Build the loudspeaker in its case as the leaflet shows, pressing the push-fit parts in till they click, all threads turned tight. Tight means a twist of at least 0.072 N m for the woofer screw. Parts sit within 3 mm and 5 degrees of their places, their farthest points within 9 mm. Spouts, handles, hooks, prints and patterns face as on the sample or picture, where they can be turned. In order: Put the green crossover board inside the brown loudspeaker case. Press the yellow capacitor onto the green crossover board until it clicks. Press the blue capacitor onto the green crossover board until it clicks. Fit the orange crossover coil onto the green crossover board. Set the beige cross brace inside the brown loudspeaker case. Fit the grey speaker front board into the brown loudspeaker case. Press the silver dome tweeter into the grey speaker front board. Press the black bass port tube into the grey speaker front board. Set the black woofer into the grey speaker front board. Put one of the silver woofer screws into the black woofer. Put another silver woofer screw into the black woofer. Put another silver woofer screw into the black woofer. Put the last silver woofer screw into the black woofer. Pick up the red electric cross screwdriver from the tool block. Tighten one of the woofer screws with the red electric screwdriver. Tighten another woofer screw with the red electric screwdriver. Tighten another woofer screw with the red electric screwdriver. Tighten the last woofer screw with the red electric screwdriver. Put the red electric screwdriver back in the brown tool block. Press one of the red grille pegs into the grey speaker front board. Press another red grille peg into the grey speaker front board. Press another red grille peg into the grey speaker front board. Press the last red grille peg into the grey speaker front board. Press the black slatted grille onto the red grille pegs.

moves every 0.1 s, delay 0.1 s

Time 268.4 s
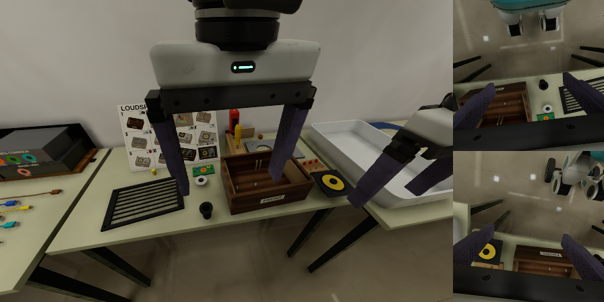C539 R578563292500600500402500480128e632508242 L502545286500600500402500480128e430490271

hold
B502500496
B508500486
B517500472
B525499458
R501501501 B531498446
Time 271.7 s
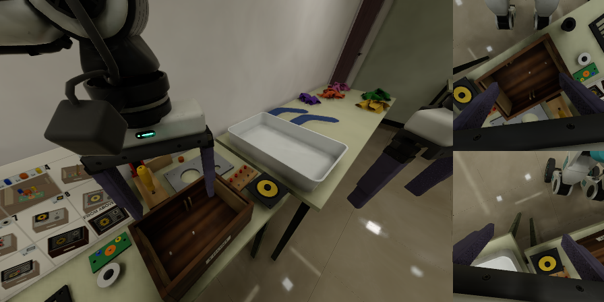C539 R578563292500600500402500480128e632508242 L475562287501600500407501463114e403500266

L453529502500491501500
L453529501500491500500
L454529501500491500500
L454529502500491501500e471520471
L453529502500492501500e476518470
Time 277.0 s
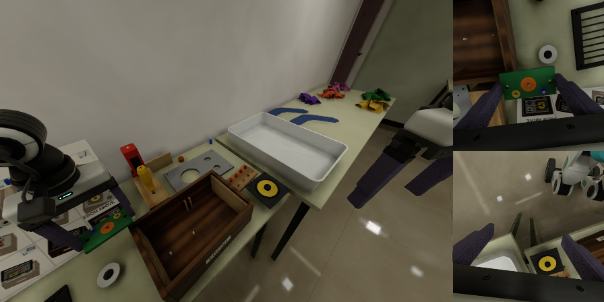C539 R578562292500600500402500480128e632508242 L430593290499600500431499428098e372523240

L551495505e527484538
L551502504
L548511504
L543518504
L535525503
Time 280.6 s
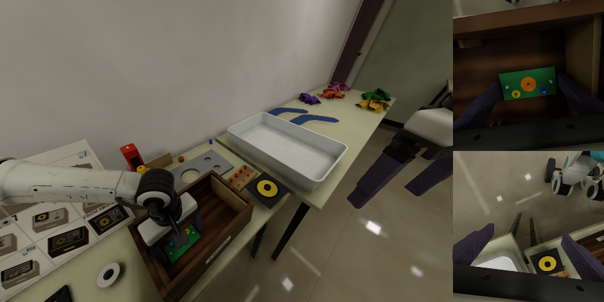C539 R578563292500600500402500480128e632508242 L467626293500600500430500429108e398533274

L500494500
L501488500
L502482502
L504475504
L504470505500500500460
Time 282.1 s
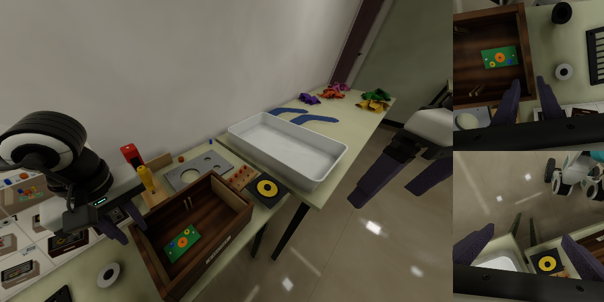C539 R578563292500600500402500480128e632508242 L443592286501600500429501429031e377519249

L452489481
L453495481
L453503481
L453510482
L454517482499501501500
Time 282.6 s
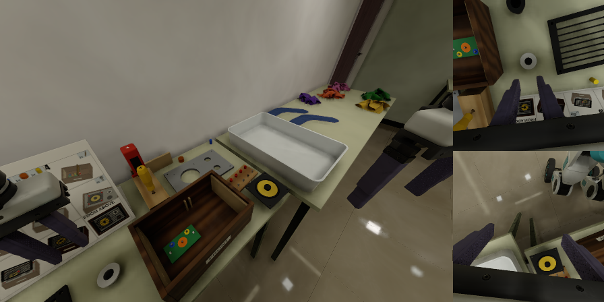C539 R578563292500600500402500480128e632508242 L417588276501600501429501430031e366528220

L455521482
L455523482
L455524482
L456524482e509516463
L456524483e509516469
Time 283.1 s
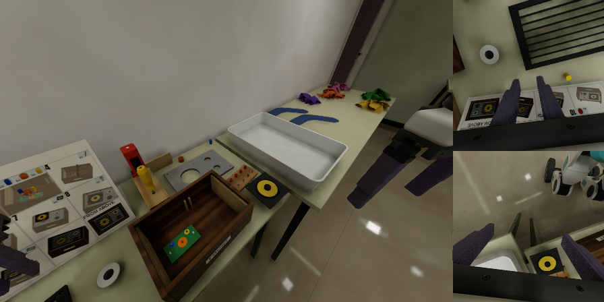C539 R578563292500600500402500480128e632508242 L393599266501600500428501431031e366538195

L459525484500501501500e508510474
L463525485e507505481
L471523488e506505485
L479519492
L488515496
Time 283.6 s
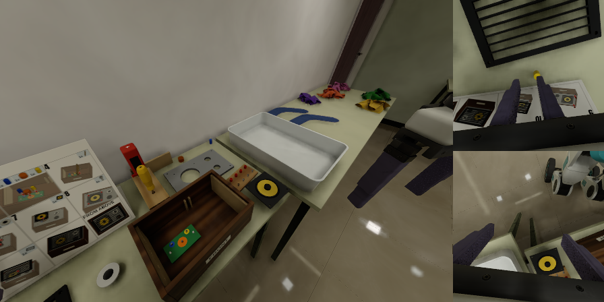C539 R578562292500600500402500480128e632508242 L372613257501600500427500431031e371543182

L494511498
hold
L500501500
hold
hold
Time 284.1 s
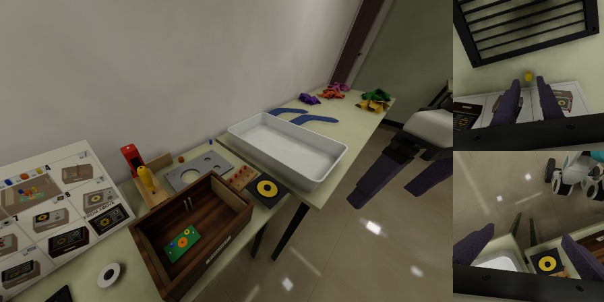C539 R578563292500600500402500480128e633509242 L368618256500600500427500431031e371544181

L501504499
L502510497
L502516497
L501519499
L500515500
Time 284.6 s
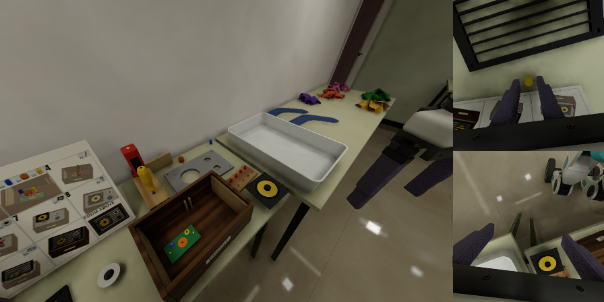C539 R578563292500600500402500480128e633509242 L369623255500600500427500431031e371544181

L500509500
L500504500
L500502500
hold
L500500500500500500468
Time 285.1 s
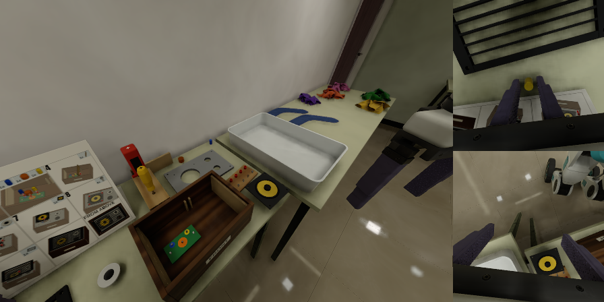C539 R578563292500600500402500480128e633509242 L369627255500600500428500431031e371543182

hold
hold
hold
hold
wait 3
L500495500
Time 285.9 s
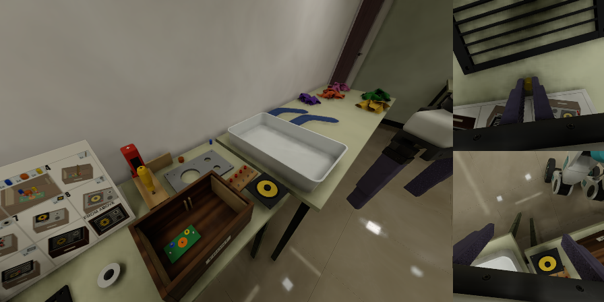C539 R578563292500600500402500480128e633509242 L369627255500600500427500431014e371543182

L502489500
L507482503
L513477506500501500500
L521473510500502500500e497501508
L529470513500502500500e495501514
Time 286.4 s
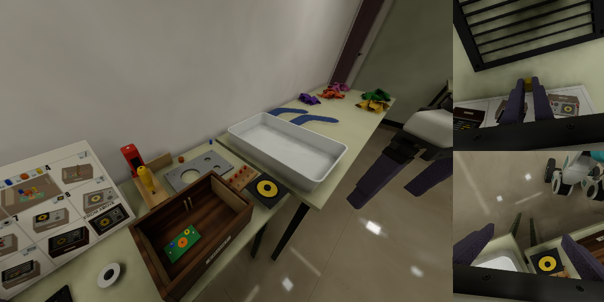C539 R578563292500600500402500480128e633509242 L372619256500600500427500432014e371543182

L536470516500502500500
L540473518499503499500
L542474519499503499500
L543474520500503499500
L543474519500503499500
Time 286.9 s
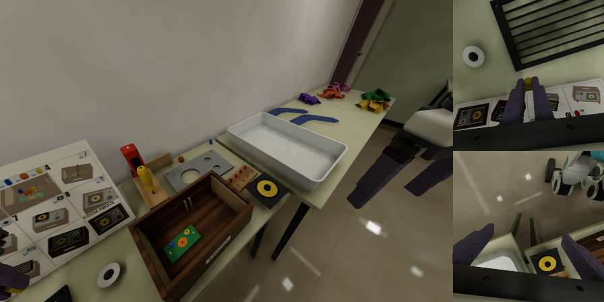C539 R578563292500600500402500480128e632508242 L391604265499600500424499435014e366539195

L543474519500503499500
L543477520500503500500
L543481520500503500500
L544488520500503499500e509477547
L545495521500503499500
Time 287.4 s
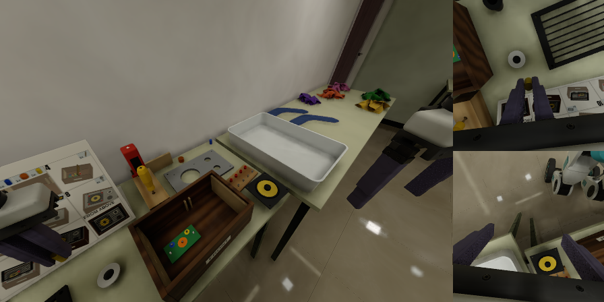C539 R578563292500600500402500480128e632508242 L415591276499600500420499439014e366528220

L546503522501503499500
L547509522501503499500
L547512522501504499500e527491550
L548513522500504499500e530493548
L547514522500503499500e533497545
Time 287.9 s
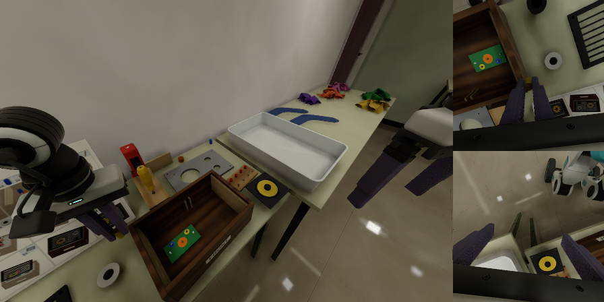C539 R578562292500600500402500480128e632508242 L440592287499600499417499444014e377519249

L546515521501503499500
L541517520501503499500
L536521518501503499500
L527526513
L518530509
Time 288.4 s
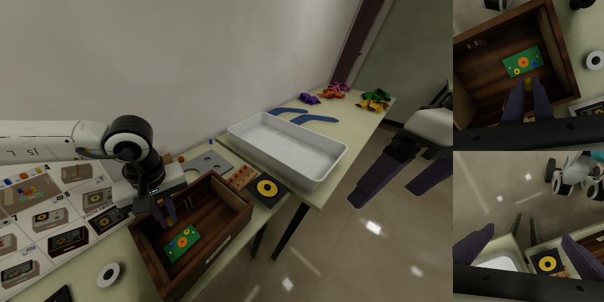C539 R578562292500600500402500480128e632508242 L464601298499600499414499449014e396520270

L508530505
L502527502501501500500
L500519501
L500512500e503502502
L500506500e502499501
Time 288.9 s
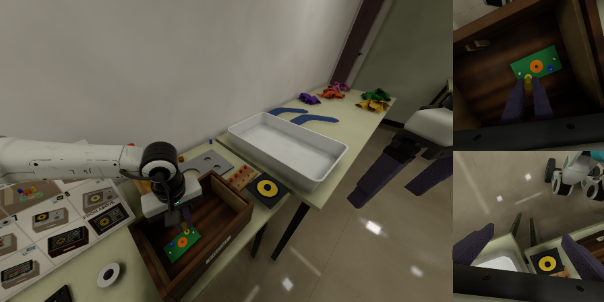C539 R578562292500600500402500480128e632508242 L469616301499600500413499450014e401528276

hold
hold
hold
L500502500
L500505501499499499500
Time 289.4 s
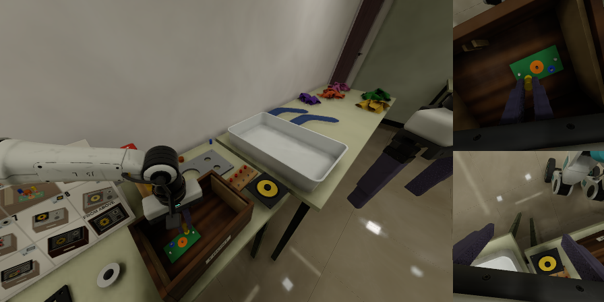C539 R578563292500600500402500480128e632508242 L469617301499600500413500450014e401528276

L500506501
L500506500
L500507499
L500507500
L500509500
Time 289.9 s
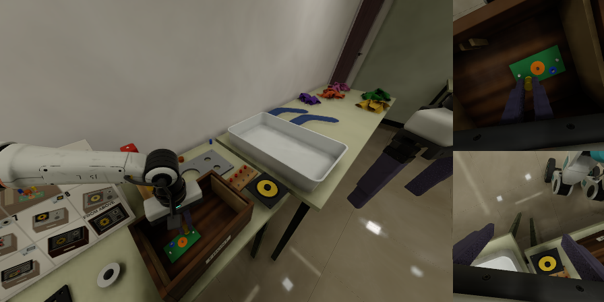C539 R578562292500600500402500480128e632508242 L469620301500600500414500449014e401530276

L500511500
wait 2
L500503500
L500496500
L500495500
hold
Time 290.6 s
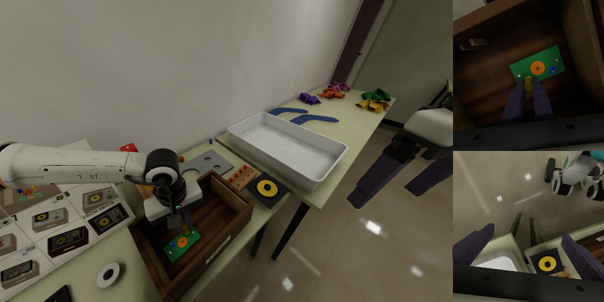C540 R578563292500600500402500480128e632508242 L469619301500600499414500449014e401529276

hold
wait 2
L499501499
L499503499
L500504500
L500506500501500501500
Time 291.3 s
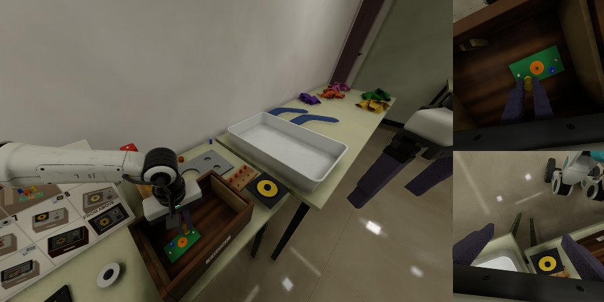C539 R578562292500600500402500480128e632508242 L468619301500600499414500449014e401529276

L500507500
L500508500500500500500
L500509500
L499509500
hold
